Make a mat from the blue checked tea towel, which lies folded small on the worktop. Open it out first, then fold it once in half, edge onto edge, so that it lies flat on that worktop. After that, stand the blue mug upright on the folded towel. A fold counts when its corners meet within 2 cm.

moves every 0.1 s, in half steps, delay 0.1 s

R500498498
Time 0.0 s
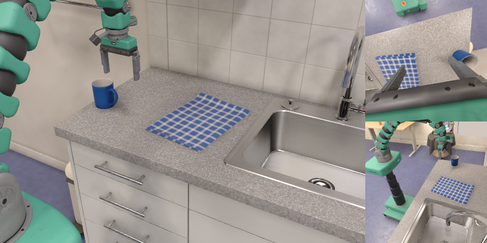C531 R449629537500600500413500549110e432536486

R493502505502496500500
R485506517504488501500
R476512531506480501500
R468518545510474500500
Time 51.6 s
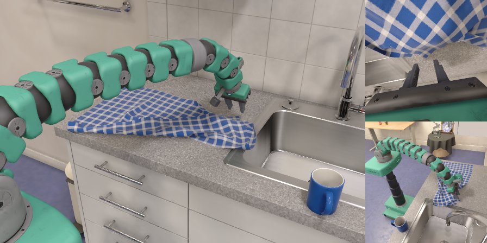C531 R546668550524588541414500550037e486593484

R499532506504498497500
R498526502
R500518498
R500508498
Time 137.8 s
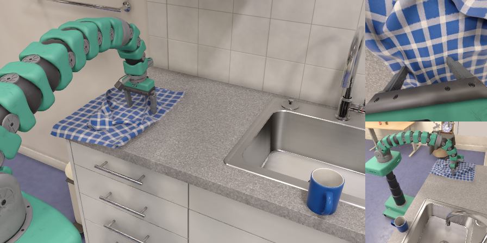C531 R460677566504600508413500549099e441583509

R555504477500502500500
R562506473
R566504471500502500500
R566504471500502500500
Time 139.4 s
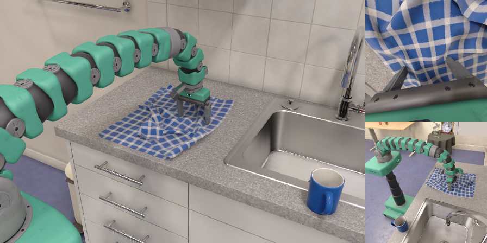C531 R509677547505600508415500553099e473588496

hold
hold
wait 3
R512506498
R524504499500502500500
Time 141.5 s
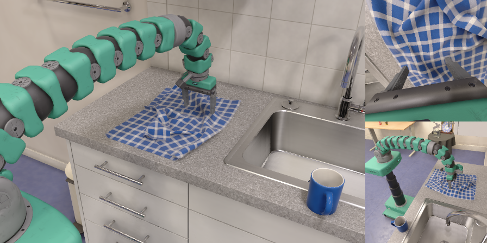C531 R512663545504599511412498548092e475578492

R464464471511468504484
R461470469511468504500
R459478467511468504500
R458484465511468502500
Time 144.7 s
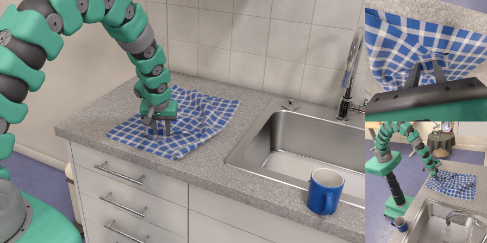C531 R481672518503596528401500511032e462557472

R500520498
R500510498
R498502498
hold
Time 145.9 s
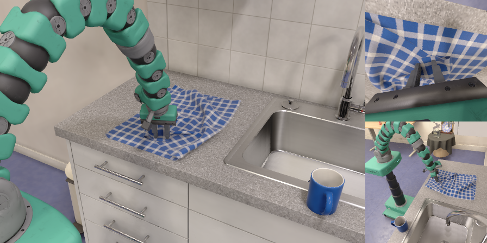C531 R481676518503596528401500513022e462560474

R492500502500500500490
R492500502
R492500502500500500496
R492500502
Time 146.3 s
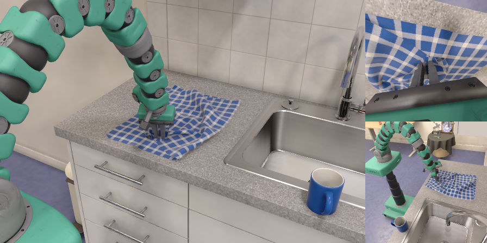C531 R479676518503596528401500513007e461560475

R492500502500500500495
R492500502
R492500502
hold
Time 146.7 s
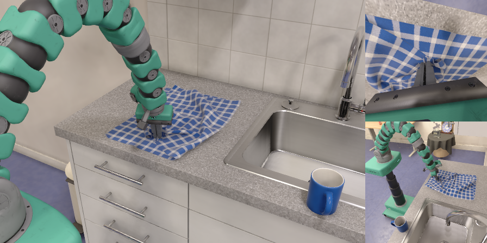C531 R477676519503596528401500513002e460560475

hold
R500500500
hold
R500496500500500498500
R498478500499498494500
R494454501498496488500
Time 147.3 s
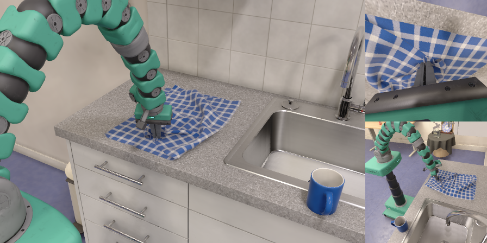C531 R477675519504596527401501512002e459559475

R488426500492496481500
R480410500489494476500
R467406500486492472500
R453410499484494471500
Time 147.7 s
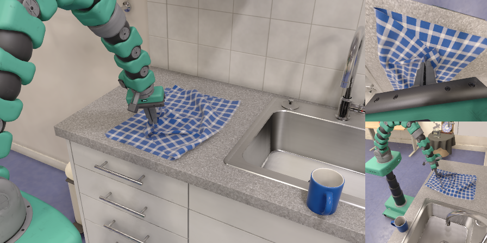C531 R474659519518596523402516508002e443549476

R441426502484494469500
R435444501484492469500e336508504
R431470501482492469500
R429494500480492469500
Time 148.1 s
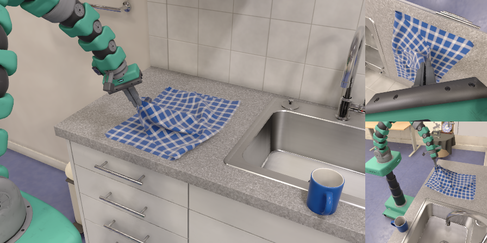C531 R462645520539591515408539500002e409544477

R431524501482492469500
R435546503482494471500e407578514
R447568500480494473500e442580524
R460580502481494475500e462588526
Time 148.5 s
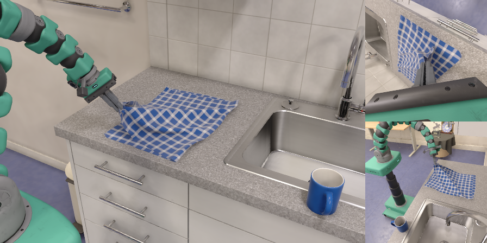C531 R448652520559581505420559489002e383559477

R472578502486496478500e480584524
R484566501491496484500e493564524
R490552500491496487500e500550522
R494538499494498491500e504536518
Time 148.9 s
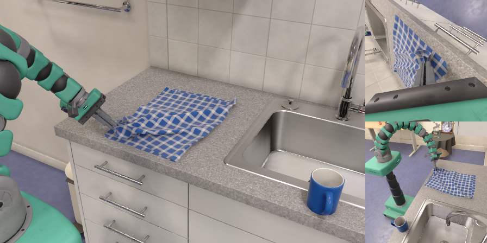C531 R443668520571571499431569479002e377576482

R498520498
hold
hold
hold
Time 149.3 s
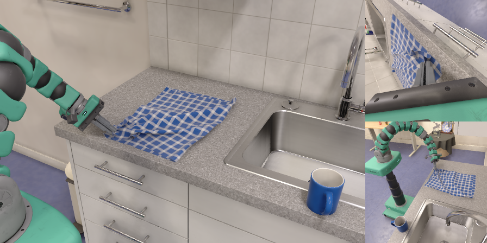C531 R442672520573569498433571478002e378581485

R504484499502506500500
R508466498504514499500e509472516
R512450500508522500500e515448524
R511440502510526500500e521448522
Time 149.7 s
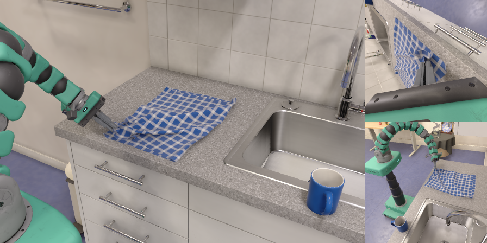C531 R443668520572569495431571484002e379578486

R505432505512530500500e521450512
R492436510514532497500
R470466514513532495500
R451498518511532496500
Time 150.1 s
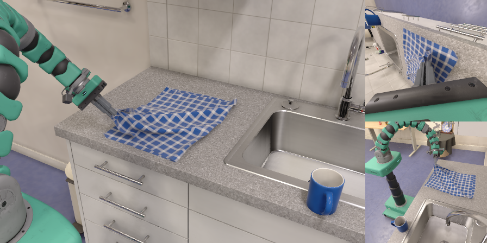C531 R443655521570570486430571507002e382567490

R446530517511532496500
R454546513511530496500
R467554511511528496500
R480556504511526496500
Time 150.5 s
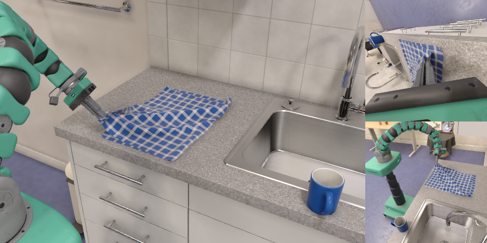C531 R433662525568569475437572528002e384574495

R490542502509522496500
R498530498505514497500
R500512500
hold
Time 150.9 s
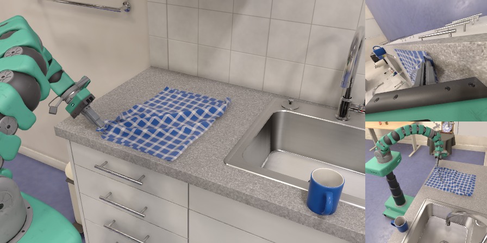C531 R431671525566569470444572540002e388583501

R498498498
hold
R498498498500502500500
hold
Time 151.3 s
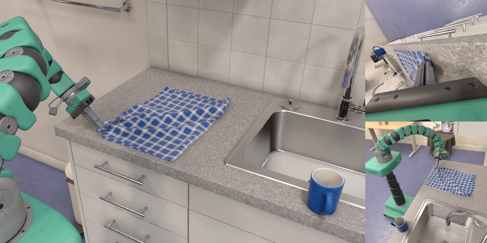C531 R431671525566569470444572540002e388584501

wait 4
R500496498500500500528
hold
hold
R500498500
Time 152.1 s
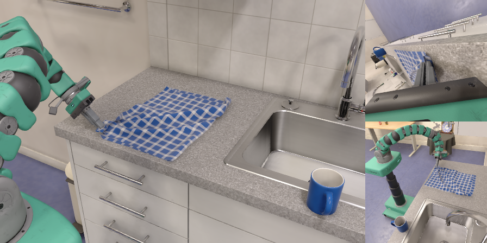C531 R431671525566569470444572541002e389584501

hold
hold
hold
hold
hold
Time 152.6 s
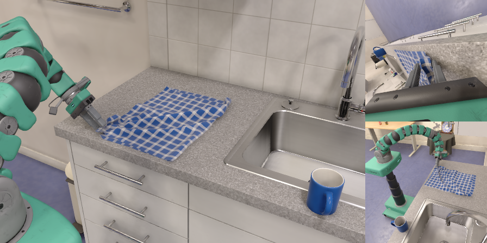C531 R431671525566569470444572541030e389584501

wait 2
R483496507
R467494517
R458492523
R460484524
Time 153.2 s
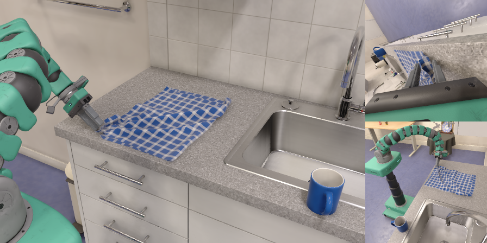C531 R427671527566569469444572540030e388585502

R465468519e478486511
R476450513e475464507
R495428503
R515420491503500504504
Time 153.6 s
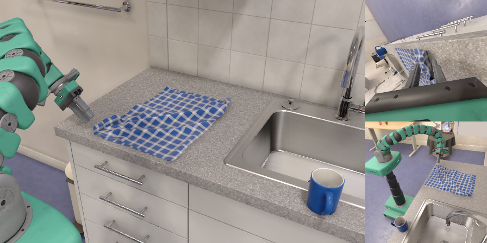C531 R420664531566569470444572541030e383582504

R537438478505498513500
R551468471509498525508
R566486464510500529500
R572490461512500530504
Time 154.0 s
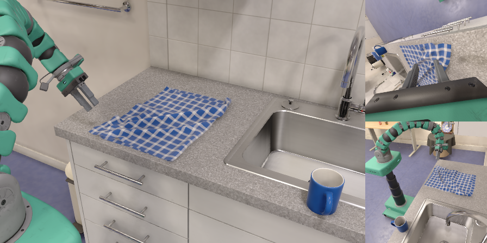C531 R427653528559576473436565542038e386565498

R575494459512498530500
R579498456512498530500
R579502458514498530500
R581506455514498528500
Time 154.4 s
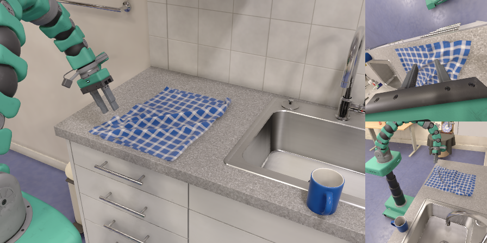C531 R443652519540589480424545546042e402551491

R580510453513498526500
R580512453513498524503
R582520449513498522500
R580522453512498520500
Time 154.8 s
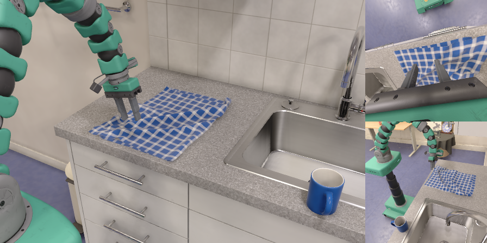C531 R461655510520597490416523549042e428544483

R577522454512500518500
R569522458510500518500
R552516465507498515500
R538510474506500509500
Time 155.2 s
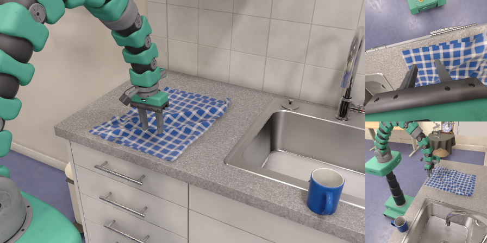C531 R477660501505600498413505549045e455546471

R520502486503500504500
hold
R500498500500500500500
hold
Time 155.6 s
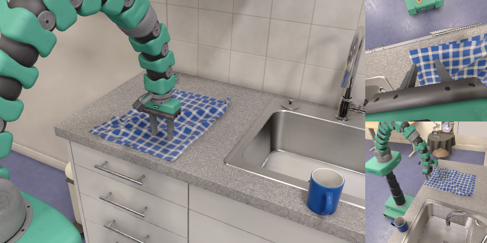C531 R483662497500600501413500549045e463547466

R500498498500500500495
R496508499
R492522500500500500493
R488536502
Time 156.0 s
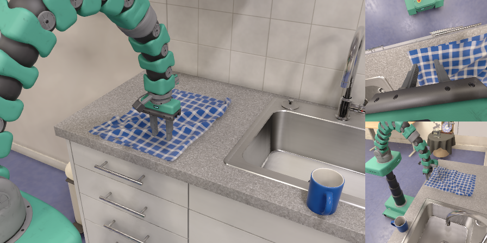C531 R483663497500600501413500549040e463548466

R486542503
R490542502
R494536499
R495528497
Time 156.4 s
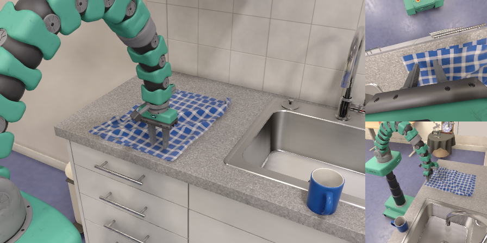C531 R480672498500600500413500549034e463554470

R498520498
R500510500
R502500500502500500497
hold
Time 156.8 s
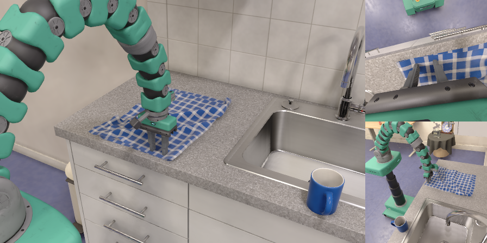C531 R480677498500600500413500549034e464558472

hold
hold
hold
hold
R502500500500500500495
